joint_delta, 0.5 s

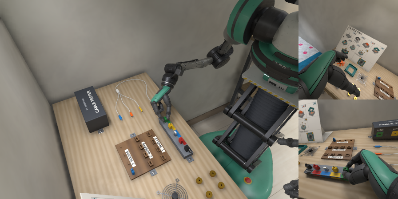R joints -9 19 13 122 49 -58 29, 463 -226 38, 21 69 -69, 95 -30 0, 0, tips 18 37 123, 17 58 126, 7 45 63, -10 43 56, -21 41 51. L joints 21 33 6 143 37 -90 85, 471 193 283, 45 -66 -60, -81 -59 4, 96, tips 15 12 123, 21 -106 124, 4 -106 125, -13 -107 122, -28 -104 102. Torso joints 241. Base. Camera 847 171 737, -42 -55 -73, -78 63 -2

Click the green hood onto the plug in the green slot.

R511505502516493478523511t498491500i499508499m500499506r500499504l500498505 L499500500500500501500500 B500500500
